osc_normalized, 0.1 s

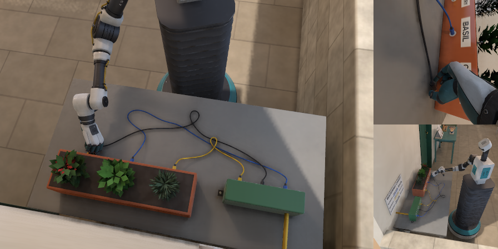R 487 -543 813, 37 -51 -78, 81 59 0, 15, tips 14 26 125, 15 68 125, 6 44 74, -10 40 66, -21 39 60. Base. Camera 924 -144 2075, -36 2 -93, 16 99 -4

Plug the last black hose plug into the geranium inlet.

[0.002, -0.003, 0.002, 0.000, 0.000, 0.000, 0.86, 0.001, 0.022, 0.000, 0.000, -0.014, 0.000, 0.000, 0.000, 0.000, 0.000, 0.000, 0.000, 0.000, 0.000, 0.000, 0.000, 0.000, 0.000]
